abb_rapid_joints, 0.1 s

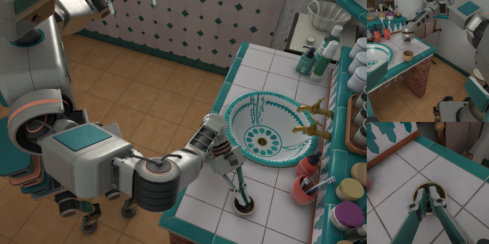R joints 116 56 -134 105 -164 116 94, 559 -597 50, 13 -77 -63, -99 -17 0, 8. L joints 65 39 -19 117 -91 98 -53, 430 110 365, -9 -92 -38, -99 12 -7, 144. Torso joints 238. Camera 251 -815 917, 22 55 -80, 93 -38 0
T_ROB_R: MoveAbsJ [116.3,55.7,-134.1,104.6,-163.8,116.0,93.7], vmax, fine, tool0;
T_ROB_R: g_MoveTo 8.0;
T_ROB_L: MoveAbsJ [65.3,39.4,-19.2,117.4,-90.7,98.0,-53.3], vmax, fine, tool0;
T_ROB_L: g_MoveTo 144.0;
Set_torso [238.3];

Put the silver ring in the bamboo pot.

T_ROB_R: MoveAbsJ [113.7,56.4,-133.7,102.8,-164.4,113.0,94.9], vmax, fine, tool0;
T_ROB_R: g_MoveTo 9.0;
T_ROB_L: MoveAbsJ [65.3,39.4,-19.2,117.4,-90.6,98.0,-53.4], vmax, fine, tool0;
